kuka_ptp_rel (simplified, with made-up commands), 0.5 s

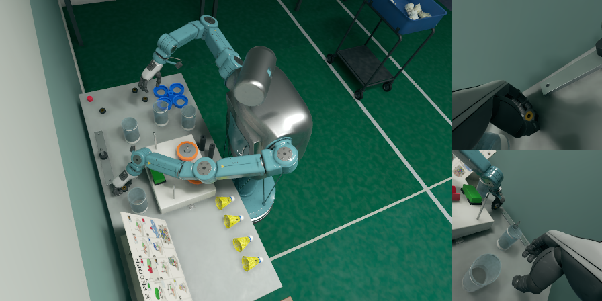R joints 135 97 -108 130 83 -67 20, 437 -373 222, 0 0 -100, 97 26 0, 42, tips 15 18 124, 22 75 126, 4 75 125. L joints 84 -13 -84 32 35 -64 73, 688 -19 18, 0 0 -100, -96 -27 0, 26, tips 15 -27 125, 21 -68 126, 4 -67 125. Torso joints 193. Base. Camera 657 614 1330, -31 -42 -85, -91 40 13

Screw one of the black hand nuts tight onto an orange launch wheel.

R: PTP_REL {A1 0.02, A2 0.01, A3 0.02, A4 0.06, A5 -0.01, A6 -0.04, A7 0.05}
R: GRIP(41.7)
L: PTP_REL {A1 1.08, A2 2.63, A3 0.63, A4 5.54, A5 0.41, A6 -2.38, A7 -0.62}
L: GRIP(10.2)
L: SET_thumb({thumb_x 0.9, thumb_y -8.3, thumb_z -1.8})
L: SET_index({index_x -0.9, index_y 5.6, index_z -1.7})
L: SET_middle({middle_x 0.8, middle_y -0.8, middle_z -0.6})
